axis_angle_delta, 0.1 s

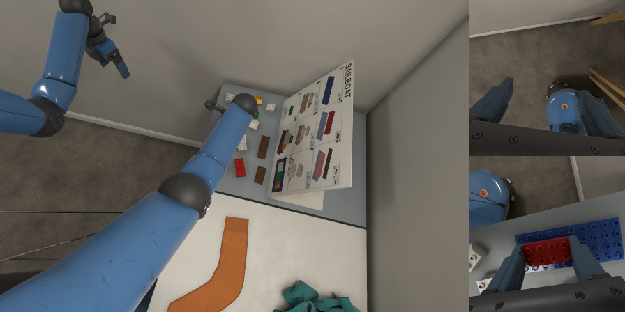R 565 43 792, -15 29 -94, 88 47 0, 63. L 449 472 882, 3 0 -100, 22 -98 1, 94. Base. Camera 296 -249 1512, 32 25 -91, 70 -71 5

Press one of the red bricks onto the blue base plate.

right position: -0.1 -0.1 -0.9; rotation: -0.75 -0.66 0.03 0.4; gripper: 5.3
left position: 0.0 0.0 0.0
base: 0.0 0.0 0.0
